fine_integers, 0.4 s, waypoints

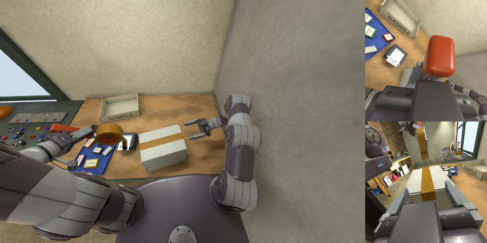R 415 -100 228, -16 99 -6, 99 16 0, 94. L 350 364 410, 81 -32 -50, 12 -73 67, 26. Base. Camera 16 -9 866, 60 -8 -80, -13 -99 0
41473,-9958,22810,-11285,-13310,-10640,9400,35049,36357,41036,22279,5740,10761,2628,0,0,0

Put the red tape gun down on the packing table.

41499,-9980,22793,-11280,-13303,-10642,9400,41000,34911,35769,24912,-2174,12894,11,0,-2,-1
